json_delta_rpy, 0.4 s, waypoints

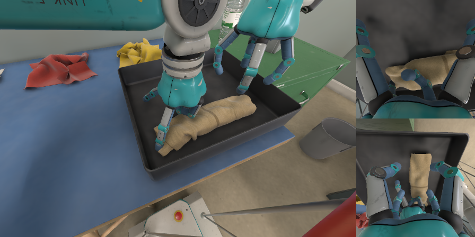R 302 -255 97, 0 0 -100, -69 72 1, 78, tips 0 -46 123, 45 0 123, 0 45 123, -46 0 123. L 313 -122 12, 0 0 -100, 55 -84 0, 126, tips 0 97 106, 98 0 107, 0 -83 117, 17 0 79. Base. Head -26 52. Camera 144 -33 254, 56 -27 -78, -44 -90 0

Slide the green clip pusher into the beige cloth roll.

{"right": {"position": {"x": 0.0, "y": -0.8, "z": 0.3}, "rotation": {"roll": -0.1, "pitch": -0.1, "yaw": 0.9}, "grip": 0.61, "thumb": {"thumb_x": 0.0, "thumb_y": -0.1, "thumb_z": 0.0}, "index": {"index_x": 0.1, "index_y": 0.0, "index_z": -0.1}, "middle": {"middle_x": 0.0, "middle_y": 0.1, "middle_z": -0.1}, "ring": {"ring_x": -0.1, "ring_y": 0.0, "ring_z": -0.1}}, "left": {"position": {"x": -4.5, "y": -0.1, "z": 4.0}, "thumb": {"thumb_x": 0.0, "thumb_y": 0.9, "thumb_z": -0.9}, "index": {"index_x": -0.3, "index_y": 0.0, "index_z": 0.5}, "middle": {"middle_x": 0.0, "middle_y": 0.1, "middle_z": 0.5}, "ring": {"ring_x": 0.1, "ring_y": 0.0, "ring_z": 0.5}}, "base": {"forward": 0.0, "left": 0.0, "turn_left": 0.1}}
